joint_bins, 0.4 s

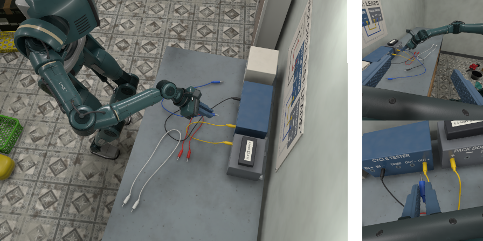R joints 72 46 -80 90 -141 50 53, 658 -227 934, 77 8 -64, 10 -99 0, 11. L joints 29 40 20 122 -66 89 -33, 372 218 1183, 26 -94 -22, -96 -22 -20, 110. Torso joints 383. Base. Camera 711 -874 2043, -12 47 -88, 97 23 -1

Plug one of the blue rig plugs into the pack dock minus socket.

114 149 128 105 134 96 117 1 127 128 128 128 128 128 128 255 129 128 128 128
